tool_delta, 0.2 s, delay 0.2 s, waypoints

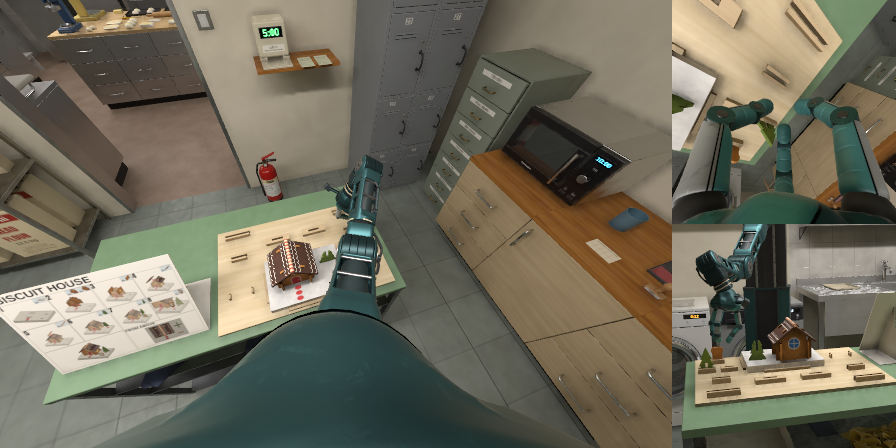R 61 663 533, 13 96 24, 89 -22 40, 30, tips 0 -24 153, 20 12 152, -20 12 153. Base. Camera 820, 0 81 59, 100 0 0

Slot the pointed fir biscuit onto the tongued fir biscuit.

R519540505475513439499i500500500m500500500 B500500500
